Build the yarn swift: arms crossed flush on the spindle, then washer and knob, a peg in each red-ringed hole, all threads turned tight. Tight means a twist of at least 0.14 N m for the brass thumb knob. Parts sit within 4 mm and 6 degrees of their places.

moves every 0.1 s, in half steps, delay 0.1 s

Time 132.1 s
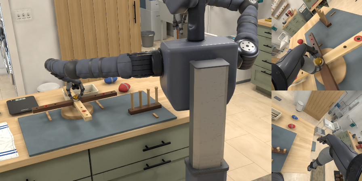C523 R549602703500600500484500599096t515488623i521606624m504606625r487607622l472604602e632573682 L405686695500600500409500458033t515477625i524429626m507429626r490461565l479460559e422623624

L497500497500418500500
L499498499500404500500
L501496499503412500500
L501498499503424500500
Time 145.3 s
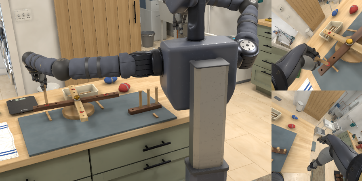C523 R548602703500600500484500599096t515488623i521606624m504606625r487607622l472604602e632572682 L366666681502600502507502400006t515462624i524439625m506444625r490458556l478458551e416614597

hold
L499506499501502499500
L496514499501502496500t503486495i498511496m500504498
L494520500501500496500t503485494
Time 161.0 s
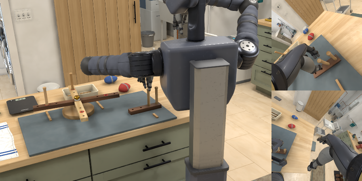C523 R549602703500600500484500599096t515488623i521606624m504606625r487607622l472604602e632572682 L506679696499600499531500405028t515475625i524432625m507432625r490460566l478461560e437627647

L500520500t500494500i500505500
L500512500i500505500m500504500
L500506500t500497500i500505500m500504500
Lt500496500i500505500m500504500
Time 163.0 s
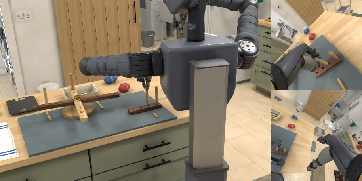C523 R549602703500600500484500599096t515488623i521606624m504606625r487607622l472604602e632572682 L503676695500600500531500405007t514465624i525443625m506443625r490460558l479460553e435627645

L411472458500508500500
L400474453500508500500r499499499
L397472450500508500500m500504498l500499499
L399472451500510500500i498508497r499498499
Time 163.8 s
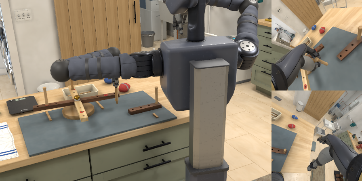C523 R549602703500600500484500599096t515488623i521606624m504606625r487607622l472604602e632573682 L458663674500600500517500401007t514465624i524443626m506443625r490457556l478458551e416611583

L396484451500508500500e528484388
L396490451500508500500e532490398
L397496452500510500500e533488420
L401502454499510501500e527492442
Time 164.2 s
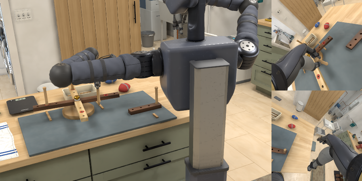C523 R549602703500600500484500599096t515488623i521606624m504606625r487607622l472604602e632573682 L435660663501600500511500401007t514465625i524443626m506443625r490457556l478458551e423608560

L411506458499508501500
L431508470
L456510478499504501500
L479504490
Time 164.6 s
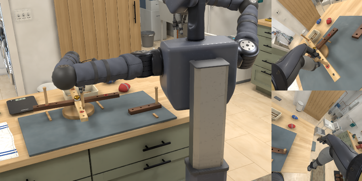C523 R548602703500600500484500599096t515488623i521606624m504606625r487607622l472604602e632572682 L419662656500600500506500400007t514465625i524443626m506443625r490457556l478458551e427607553

hold
hold
hold
L501502499501500499500
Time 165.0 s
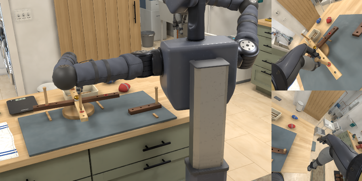C523 R549602703500600500484500599096t515488623i521606624m504606625r487607622l472604602e632572682 L418662656500600500506500400007t514465625i524443626m506443625r490457556l478458551e427607553

L503504497501500496500
L501508499
L500510500
L500514500
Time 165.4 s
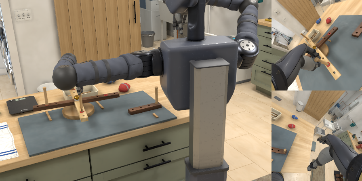C523 R548602703500600500484500599096t515488623i521606624m504606625r487607622l472604602e632572682 L419663655502600500506500400007t514465625i524443626m506443625r490457556l478458551e427607552

L501514499t503489496i498509496m500503499
hold
hold
L500500500
hold
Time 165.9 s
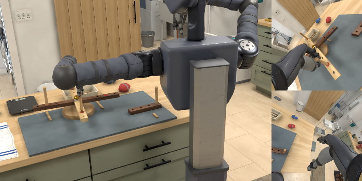C523 R549602703500600500484500599096t515488623i521606624m504606625r487607622l472604602e632572682 L419665655502600500506500400007t514465624i524444625m507443625r490457556l478458551e427607553

L500502500t503486496i497510497m499504499
L501508499503500500500t504483495i497511496m499505498
L501514496504500501500i497512496
L503520494504500501500t504483494
L501522496504502501500i498513495m500505498
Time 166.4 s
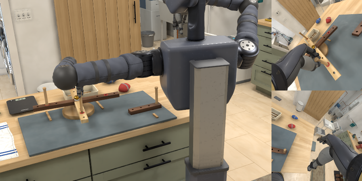C523 R549602703500600500484500599096t515488623i521606624m504606625r487607622l472604602e632572682 L419667655501600502506502400006t514464624i524443626m506443625r490457556l478458551e427607552

L500522497
L499520499
L499518499
L500514500t503488496i497510496m500504498
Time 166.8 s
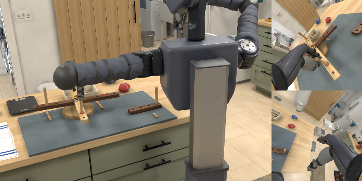C523 R549602703500600500484500599096t515488623i521606624m504606625r487607622l472604602e632572682 L419670654500600504505504400005t515463624i525444626m506443625r490457556l478458551e428606551

L500510500t501496499i499503499m500501500
L500508500t500501500i500499500m500499500
L497500503t500502500i500497500m500497500
L497492506496500499500t500503500i500496500m500496500
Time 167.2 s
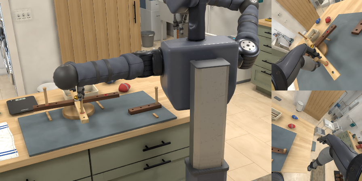C523 R549602703500600500484500599096t515488623i521606624m504606625r487607622l472604602e632572682 L419671654501600504505504400008t514465624i525443626m506443625r490457556l478458551e428606551

L499492504t500504500i500496500m500495500
Lt501508500i499490500m500490501r500502504l500501504
Li499492500m500492501r500501504l500501503
Lr500502507l501502506
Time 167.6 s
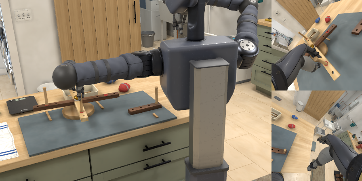C523 R548602703500600500484500599096t515488623i521606624m504606625r487607622l472604602e632572682 L419670655501600502505502400017t514469624i525438626m506437625r490458556l478459551e427606552

Ll500501503
L500494500i499500500r500500504
L500478500r500500502l500500502e503510494
L503462500r500500502e504506493
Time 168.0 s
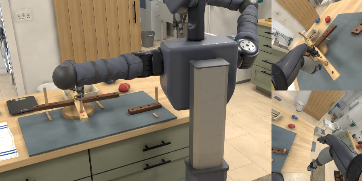C523 R548602703500600500484500599096t515488623i521606624m504606625r487607622l472604602e632572682 L419670655501600502505502400027t515474624i524432626m506432626r490459563l478460556e427606552

L514456506e500502503
L530462513r500500502l501500502
L556484529
L580504539
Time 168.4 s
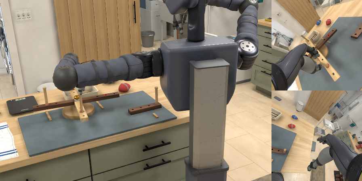C523 R549602703500600500484500599096t515488623i521606624m504606625r487607622l472604602e632573682 L422661656501600502505502400027t515474624i523432626m506432626r490459565l478461558e427607552

L597514547497500500500
L606516550
L606516550
L606514550
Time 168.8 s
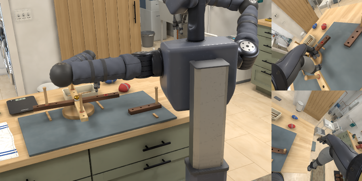C523 R549602703500600500484500599096t515488623i521606624m504606625r487607622l472604602e632573682 L445664667501600501505501400027t515474624i523432626m506432626r490459566l479461559e419608569

L607514549
L607516549
L607516552500498500500e493526641
L607514552
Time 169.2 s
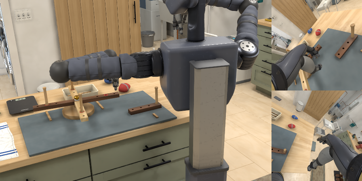C523 R548602703500600500484500599096t515488623i521606624m504606625r487607622l472604602e632573682 L466667677501600501505501400027t515474624i523432626m506432626r490459566l479461559e416613589

L607514552
L607516549
L607514549e555524639
L606514548499500501500e568520632
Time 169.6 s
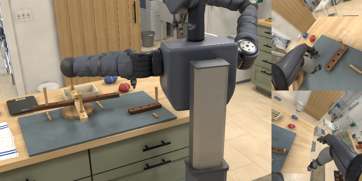C523 R549602703500600500484500599096t515488623i521606624m504606625r487607622l472604602e632572682 L490670688501600501506501400027t515474624i523432626m506432626r490459566l479461559e421619622

L601514546e570520614
L592514542e571518593
L568510529
L542504517
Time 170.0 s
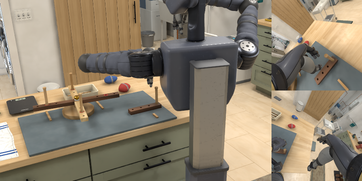C523 R549602703500600500484500599096t515488623i521606624m504606625r487607622l472604602e632572682 L514674700500600500506500400027t515474624i523432626m506432626r490459566l479461559e439624650

L518502507
hold
hold
hold
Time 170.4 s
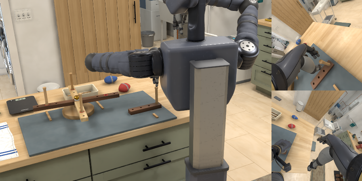C523 R548602703500600500484500599096t515488623i521606624m504606625r487607622l472604602e632572682 L518674701500600500506500400027t515474624i523432626m506432626r490459566l479461559e441625652

L500510500
L497522500500502500500
L497530500
L499530499t500496500i500505500m501505500
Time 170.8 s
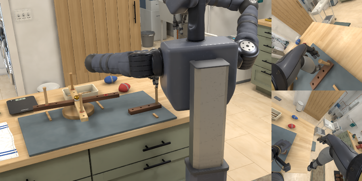C523 R549602703500600500484500599096t515488623i521606624m504606625r487607622l472604602e632572682 L517677701500600500505500400027t515474624i523432626m506432626r490459566l479461559e441627652

L500526500t500495500i500506500
L500520500i500506500m500506500
L501512499t500496500i500506500m500506500
Lt500496500i500506500m500506500
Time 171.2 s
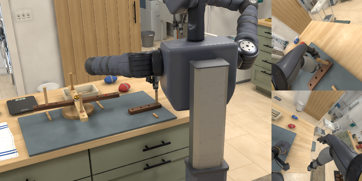C523 R549602703500600500484500599096t515488623i521606624m504606625r487607622l472604602e632572682 L517683701500600500505500400017t515470624i523438626m506437626r490459566l479461559e441630651

L500502500t500496500i500506500m500506500
Lt500496500i500507499m500506499
Lt500501500i500502499m500506499
Lt500497499i500503499m500502499
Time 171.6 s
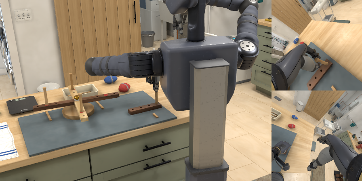C523 R549602703500600500484500599096t515488623i521606624m504606625r487607622l472604602e632572682 L517683701500600500505500400009t515467625i524443626m506443626r490459566l479461559e441630651

Lt501492498i499503499m500502499r500500498l500500499
Lt501486496i499505498m499502498r500500497l500500497
L500496500t501490497l501500497
L500480500m500504498r500500497
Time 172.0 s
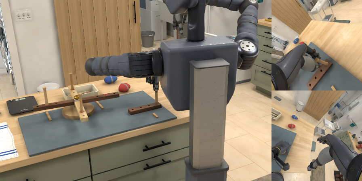C523 R549602703500600500484500599096t515488623i521606624m504606625r487607622l472604602e632572682 L517683701500600500505500400008t515467624i524444626m507444625r490459565l478461558e441630651

L496462499r500500497l501499498e493474501
L476456501t501491498i499506499m500504499l501500498
L450456504r500500497l500500498
L422458506i498506498l500500498
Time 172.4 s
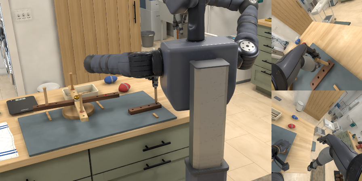C523 R549602703500600500484500599096t515488623i521606624m504606625r487607622l472604602e632573682 L515677701500600500505500400007t515466624i524444626m507445625r490459561l479460555e439625650

L398462508t501490497r500499497l500500498
L390466508i498506498m500504498l500499498
L388466509r500499497l500499498e450468418
L390466510i499507498
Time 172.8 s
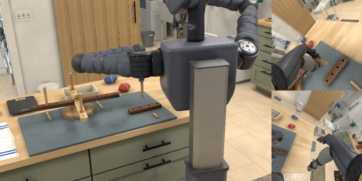C523 R548602703500600500484500599096t515488623i521606624m504606625r487607622l472604602e632573682 L494668703500600500505500400007t515466624i524444626m506445625r490459559l479460553e427620635

L390468510t501489497r500499498l500499499
L388474509t501488496i498508497m500505497
L387484508r500499499
L391496509m499505498
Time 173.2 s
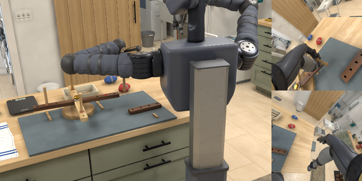C523 R549602703500600500484500599096t515488623i521606624m504606625r487607622l472604602e632573682 L470661705500600500505500400007t515466624i524444626m507445625r490458556l478459551e419615618

L401504508
L426506505e495490474
L455506505e497492486
L479504504
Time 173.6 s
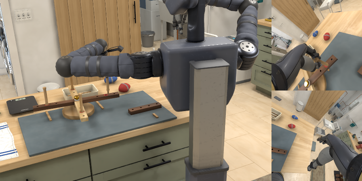C523 R548602703500600500484500599096t515488623i521606624m504606625r487607622l472604602e632573682 L448661707500600500505500400006t515466624i524444626m506445625r490457556l478458551e417614609

hold
hold
L501500499
hold
hold
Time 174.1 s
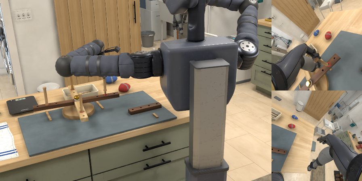C523 R548602703500600500484500599096t515488623i521606624m504606625r487607622l472604602e632573682 L445662707500600500505500400006t515466624i524444626m506445625r490457556l478458551e417614608

L500502500504498499500
L500506500507498496500
L501508499
L501510499
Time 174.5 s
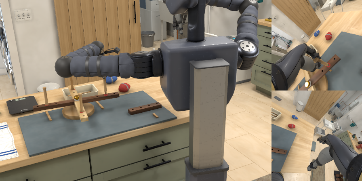C523 R549602703500600500484500599096t515488623i521606624m504606625r487607622l472604602e632573682 L445663707502600503506503400006t515466624i524444626m506445625r490457556l478458551e417614607

L500514500501500501500
L500514500
L500508500500500500500
hold
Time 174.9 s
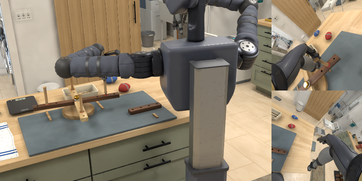C523 R549602703500600500484500599096t515488623i521606624m504606625r487607622l472604602e632573682 L445666707501600504506504400006t515466624i524444626m506445625r490457556l478458551e417615606

hold
L503506500500500503500t502486496i498509497
L504514501499500504500t502483494i498510496m500506497
L507520501499500504500m500507497
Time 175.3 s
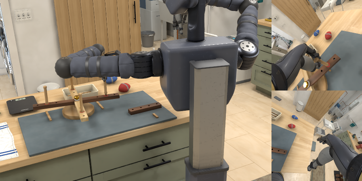C523 R548602703500600500484500599096t515488623i521606624m504606625r487607622l472604602e632573682 L446667707500600504506504400006t515466624i524444626m506445625r490457556l478458551e417615607

L504522501499500504500i498511496
L503522500t503483494
L500520500499500501500
L500516500
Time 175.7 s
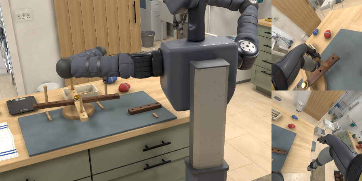C523 R549602703500600500484500599096t515488623i521606624m504606625r487607622l472604602e632573682 L447670708498600503506503400005t515465624i525445626m506445625r490457556l478458551e417616608

L500512500t502488496i497508497m500505498
Lt501496499i499503499m500502499
L499510499t500501500i500499500m500499500
L496502499500500497500t500502500i500498500m500497500
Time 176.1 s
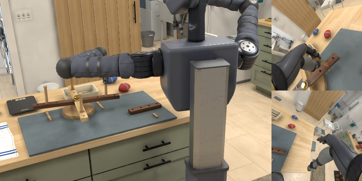C523 R549602703500600500484500599096t515488623i521606624m504606625r487607622l472604602e632573682 L447671708497600503506503400007t515466624i525444626m506445625r490457556l478458551e417616608

L494494500500500494500t500503500i500497500m500496500
L497492500t500504500i500496500m500495500
Lt500510500i499488499m500489500r500500503l500501501
L501496499t500508500i499490499r500501504l501502505
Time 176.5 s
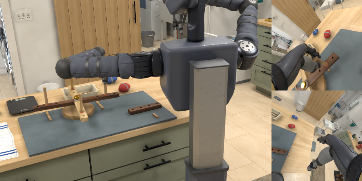C523 R548602703500600500484500599096t515488623i521606624m504606625r487607622l472604602e632573682 L446670708500600503506503400017t515471624i525438626m506439625r490458556l478459551e417616608

Lt500503500i499494499r500502507l500501504
Lr500501504l500501503
L500496500t501503500i500496500m500495500r500500504l500500502
L500480500t500513500i500487500m500487500r500500502
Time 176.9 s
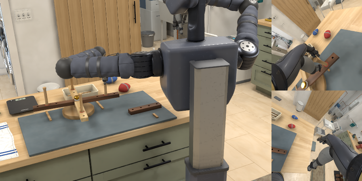C523 R548602703500600500484500599096t515488623i521606624m504606625r487607622l472604602e632573682 L446670708500600503506503400029t515475624i524431625m506431625r490459563l478460556e417616607

L500464500t500516500i500484500m500484500r500500502l501500502
L503454497r500500502
L506452492r500500502l500500502
L511454486
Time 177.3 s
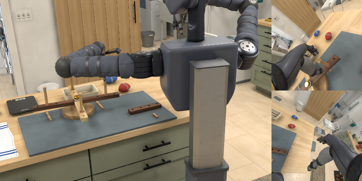C523 R549602703500600500484500599096t515488623i521606624m504606625r487607622l472604602e632573682 L446662707500600503506503400058t515490624i524416625m506416625r490459565l479460558e417615607

L516456482r500501501
L521458479497500500500l500500501
L523460478
L523460478l501501501
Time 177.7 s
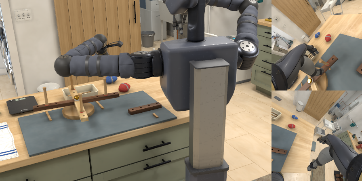C523 R548602703500600500484500599096t515488623i521606624m504606625r487607622l472604602e632573682 L450652703500600502506502400060t515491624i524416625m506415625r490460566l478460559e416613605

L521460476497500500500
L521462476
L521462476499500499500
L519466479
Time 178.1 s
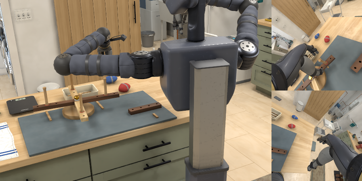C523 R549602703500600500484500599096t515488623i521606624m504606625r487607622l472604602e632573682 L455643698500600501506501400060t515491624i524416625m506415625r490460566l479461560e416611604

L514470483497500500500
L510484490
hold
hold
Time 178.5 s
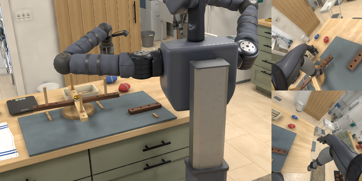C523 R549602703500600500484500599096t515488623i521606624m504606625r487607622l472604602e632573682 L458638694500600500506500400060t515491624i524416625m506415625r490460566l479461560e416610604

hold
hold
hold
hold
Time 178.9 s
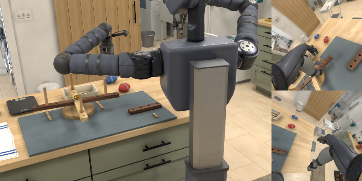C523 R548602703500600500484500599096t515488623i521606624m504606625r487607622l472604602e632573682 L458638695500600500506500400060t515491624i524416625m506415625r490460566l479461560e416610605

hold
hold
hold
hold
